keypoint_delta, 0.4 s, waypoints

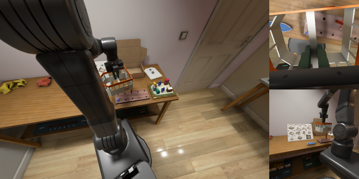R -131 432 492, 0 100 0, 90 0 43, 13. Base. Camera 716, 0 76 65, 100 0 0

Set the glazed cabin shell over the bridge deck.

R500499500512499506489499494 B468409498
